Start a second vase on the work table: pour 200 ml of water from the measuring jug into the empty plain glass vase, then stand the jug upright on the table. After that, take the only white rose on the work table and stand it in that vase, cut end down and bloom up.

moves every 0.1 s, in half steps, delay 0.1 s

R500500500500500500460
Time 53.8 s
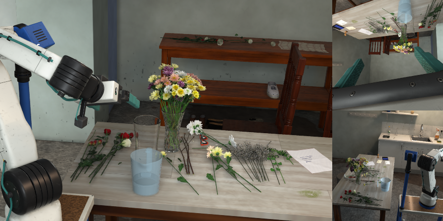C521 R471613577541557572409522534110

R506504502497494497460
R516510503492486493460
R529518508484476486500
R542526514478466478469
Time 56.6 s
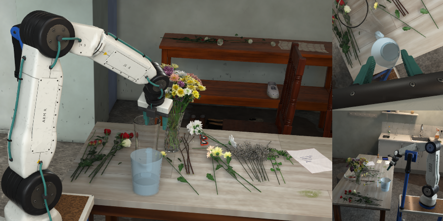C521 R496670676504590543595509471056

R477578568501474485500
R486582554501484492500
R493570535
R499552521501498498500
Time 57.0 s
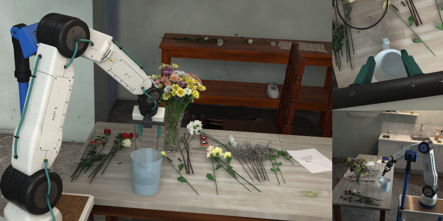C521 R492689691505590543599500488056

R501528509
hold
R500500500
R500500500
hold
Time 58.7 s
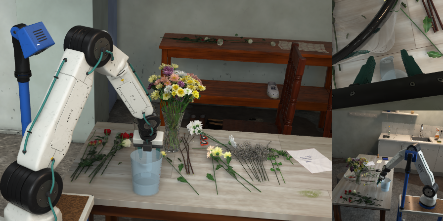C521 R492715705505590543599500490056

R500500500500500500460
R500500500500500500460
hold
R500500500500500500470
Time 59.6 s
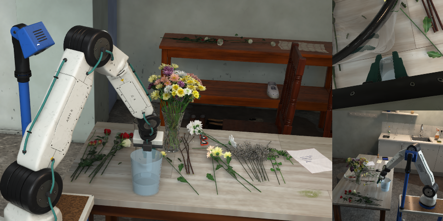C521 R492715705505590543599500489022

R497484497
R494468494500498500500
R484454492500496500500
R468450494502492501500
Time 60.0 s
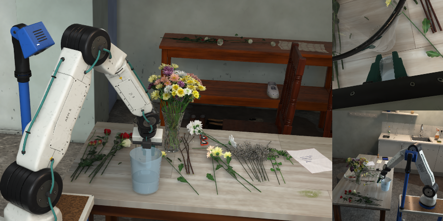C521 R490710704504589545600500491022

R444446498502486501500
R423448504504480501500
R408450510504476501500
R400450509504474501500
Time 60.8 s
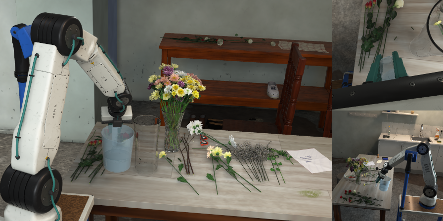C521 R452687709486584553597501525022

R417432546516466508500
R430428559520466511500
R449428572523464514500
R465430579524464516500
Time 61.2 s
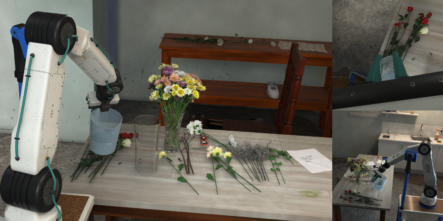C521 R437672722465572559587502549022

R492434582527466520500
R514438580529466522500
R536446575528466524500
R552454566528470524500
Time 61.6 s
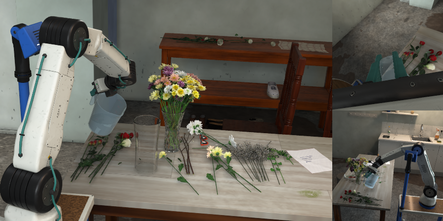C521 R437660737442554560573503568022

R556466548525476521500
R550476533518482516500
R537484523511488512500
R523490514508494507500
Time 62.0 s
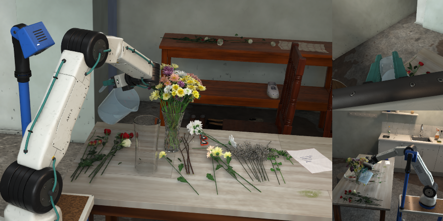C521 R448654747424534556559501580022

R510494508505498504500
hold
hold
hold
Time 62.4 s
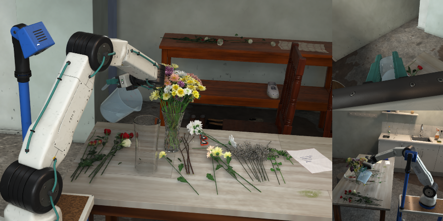C521 R450653749423531556559500581022

hold
hold
hold
hold
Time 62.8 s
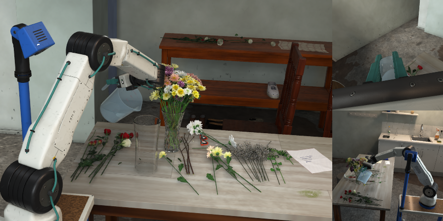C521 R450653749423531556559500581022

hold
hold
hold
hold
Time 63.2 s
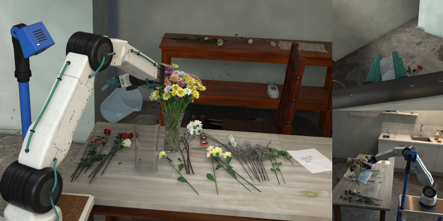C521 R450653749423531556559500581022

hold
R506494496501500503500
R509490492503500505500
R514490490506500506500
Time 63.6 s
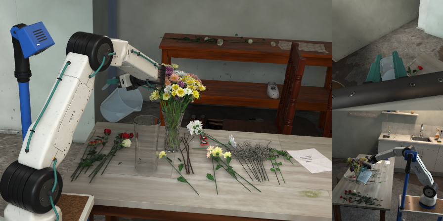C521 R451652748422529556559500581022

R516488489508500509500
R518486489508500509500
R515486488507500511500
R517486487507500511500
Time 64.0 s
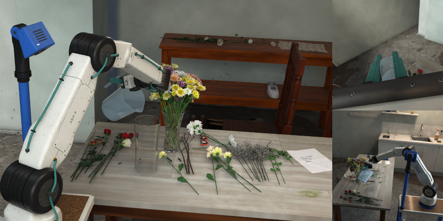C521 R454650745421520558559500581022

R519484487509500511500
R516484489510500514500
R514486490510500514500
R515484488508498513500
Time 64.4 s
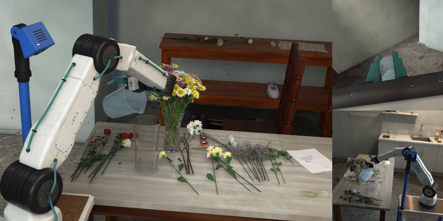C521 R458647743420507559559500581022

R515480488508498513500
R515480488511500512500
R515482488511500512500
R514484490509500511500
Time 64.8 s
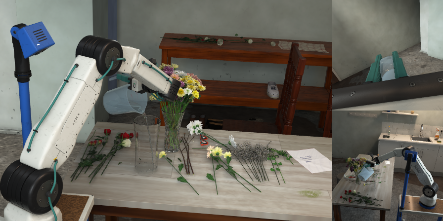C521 R461643740419495558558500581022

R514486490507500511500
R512488489507500511500
R511488491507500511500
R511490493508500509500
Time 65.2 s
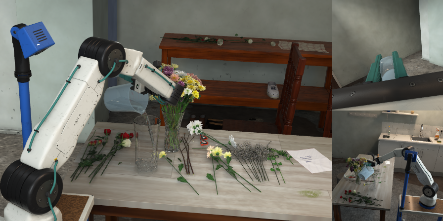C521 R464641738420486558559500581022

R508492494506500506500
R503494497503500505500
hold
hold
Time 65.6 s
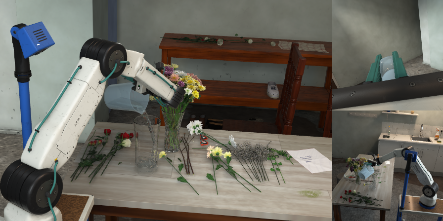C521 R465640737420481558559500581022

hold
hold
hold
hold
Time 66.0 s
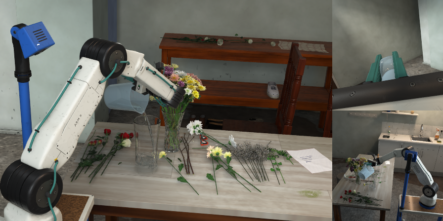C521 R465640737420482558559500581022

hold
R495502503499500497500
R492506506496500492500
R484510511491500489500
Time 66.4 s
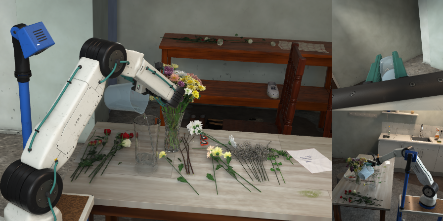C521 R465640738420484558559500581022

R479516514489500484500
R475522517485500480500
R475526519484500478500
R470528520483500475500
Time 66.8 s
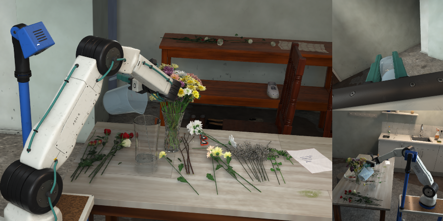C521 R460645741419500558558500581022

R470526520483502475500
R470522520484502478500
R470520520485500480500
R477516518488500485500
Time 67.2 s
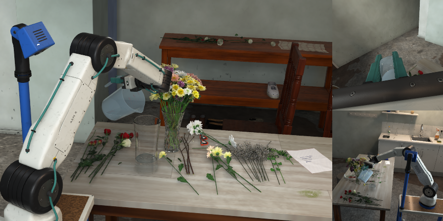C521 R453651746421524557559500581022

R483510513493500489500
R489506507496500492500
R492502504
R496500501499500497500
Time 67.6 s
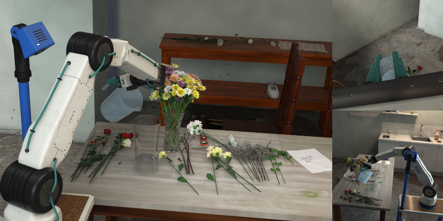C521 R450653749423531556559500581022

hold
hold
hold
hold
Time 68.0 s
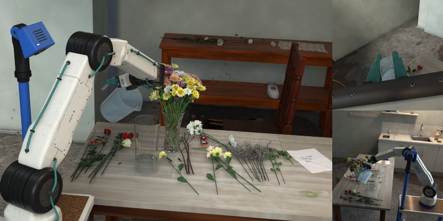C521 R450653749423531556559500581022

hold
hold
R486504491495504496500
R471512480489510490500
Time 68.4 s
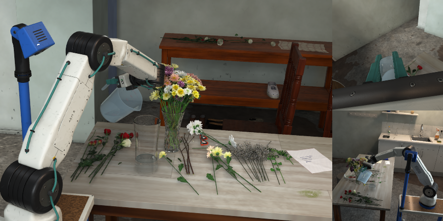C521 R449654748424533556560500580022

R454518466483518482500
R446526453478522478500
R447538438473526474500
R462552429469528473500
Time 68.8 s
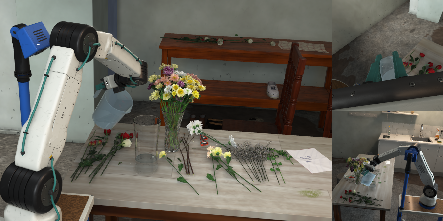C521 R438660738440553560572502569022

R490562421471528474500
R521572418472526476500
R543576420473524480500
R557580424474522483500
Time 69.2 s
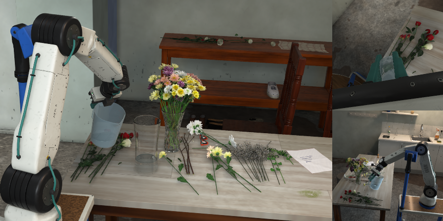C521 R441675720464574557585501553022

R567582431475522486500
R571580437475522487500
R579580446477522488500
R584580456480522491500
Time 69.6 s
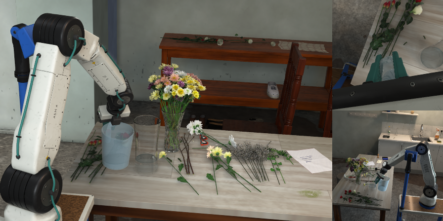C521 R456693707480586547592500538022

R584576469483520494500
R578568481487518496500
R556558489491514497500
R536552493492508497500
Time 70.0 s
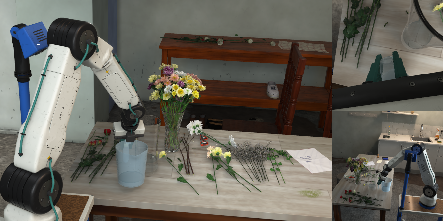C521 R471708702488590542597500526022

R518542496
R509532499498502499522
R503518499
hold
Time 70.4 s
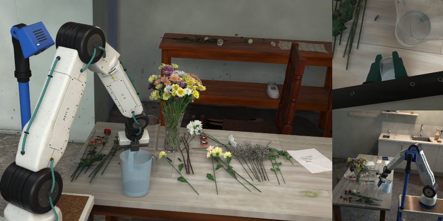C521 R474715701490591541597500524022

hold
hold
hold
hold
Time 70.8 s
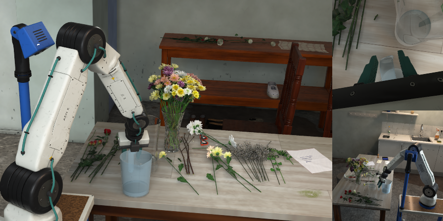C521 R474715701490591540597500524044

hold
R503482492
R506460483
R509432478499504502500
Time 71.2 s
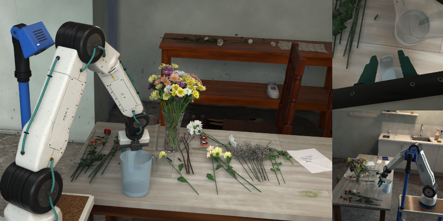C521 R474713700490591540597500524044

R512410477498510506500
R520392483498520512500
R529386495496532520540
R534388505491544527540
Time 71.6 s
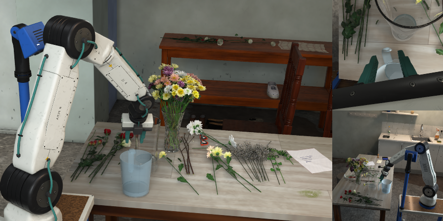C521 R479689696488591540599509509044

R538400513487554532540
R541418516484556535540
R541434516483556539540
R540456513480552542537
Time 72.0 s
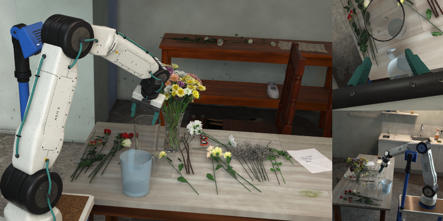C521 R488670699480591537588533466084

R539476511477548545500
R542500507477542549500
R542520506478536554500
R544542508479528558500
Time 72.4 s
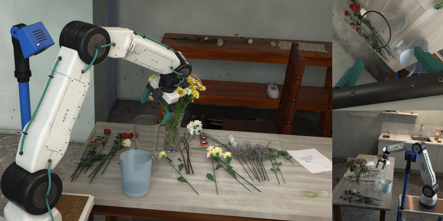C521 R497668700458585531556551434110

R543556510482524561500
R546568513481524563500
R547570518477524562500
R542570525470526558500
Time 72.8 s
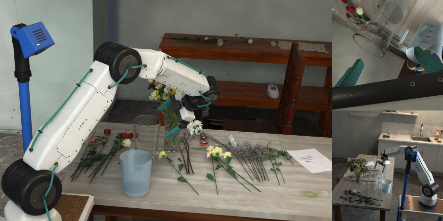C521 R507682703428563530516556418110

R534566530466526552500
R520564534459524548500
R505564535453520546500
R486560535456514543500
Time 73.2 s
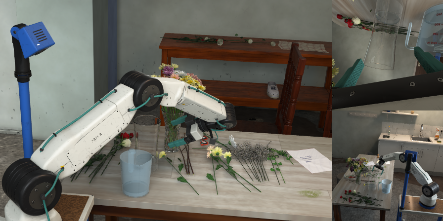C521 R512696710414542527483527405110

R473556531462508538500
R471544524474504529500
R476532515483504520500
R485514506492502510500
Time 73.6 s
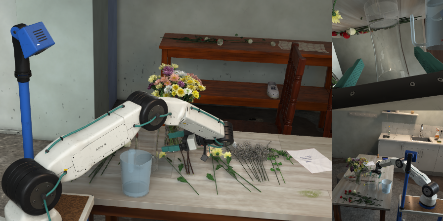C521 R506706716407527524476501403110

hold
hold
hold
R482504504
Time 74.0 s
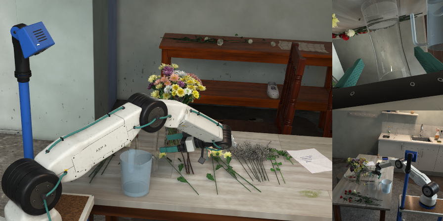C521 R506706716406526524476500403110

R461510510
R445514513
R440516516
R442514515
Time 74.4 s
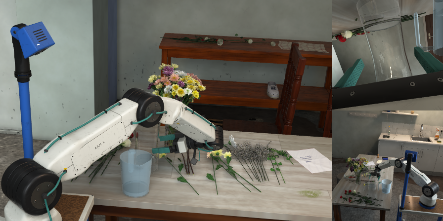C521 R495709719406526524476500403110

R450514511
R460510508
R466510508
R481506506
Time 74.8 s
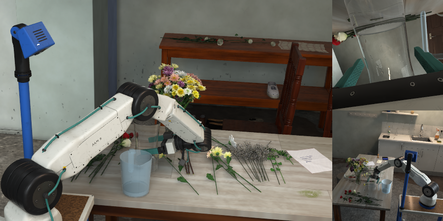C521 R485712721406526524476500403110

hold
R501498498
R501498498500500500460
R500500500500500500460
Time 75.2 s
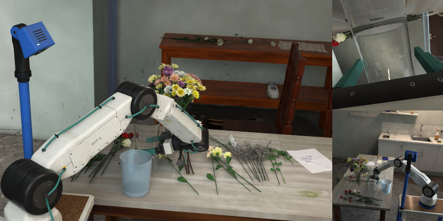C521 R485712721406526524476500403110

R500500500500500500460
hold
R500500500500500500460
R500500500500500500490
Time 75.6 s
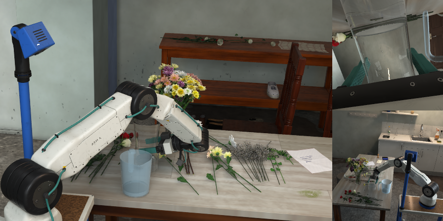C521 R485712721406526524476500403088

R500500500500500500490
R500500500500500500490
hold
hold
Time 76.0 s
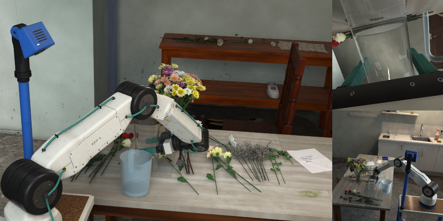C521 R485712721406526524476500403089

hold
hold
R500492500
R500486500
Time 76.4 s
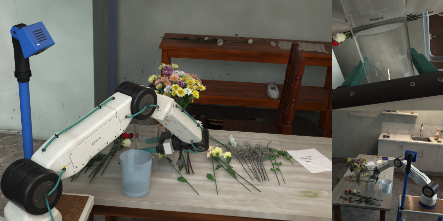C521 R485712721406526524476500403089

R500476500
R500472500
R500472500506500500500
R502476501511500497500
